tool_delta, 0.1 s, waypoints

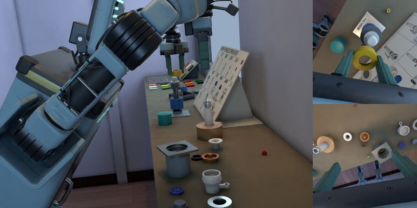R 118 128 1005, 0 100 0, -7 0 -100, 110. L 60 219 1521, -1 100 0, 88 1 47, 47. Base. Camera 412, -2 22 97, 100 10 0

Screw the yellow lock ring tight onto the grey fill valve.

R500500500 L528508502500501477493 B500501500
